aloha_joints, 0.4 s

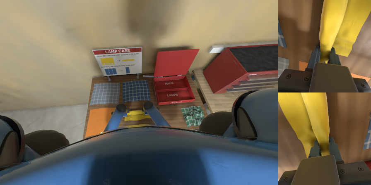R joints -27 -14 99 -2 -81 -63, 334 -98 32, 9 0 -100, 100 0 9, 24. L joints -26 -14 99 -2 -80 -64, 335 101 32, 9 -1 -100, -100 0 -9, 24. Torso joints 834. Base. Head -6 63. Camera 93 -7 920, 45 -5 -89, -10 -99 0
[-0.446, -0.247, 1.734, -0.028, -1.401, -1.119, 0.26, -0.464, -0.245, 1.735, -0.039, -1.408, -1.099, 0.25, 0.834, 0.000, 0.000, 0.000, -0.102, 1.098]

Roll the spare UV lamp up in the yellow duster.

[-0.584, -0.391, 1.787, -0.231, -1.066, -0.901, 0.18, -0.615, -0.384, 1.782, -0.256, -1.088, -0.872, 0.17, 0.834, 0.000, 0.000, 0.000, -0.102, 1.098]
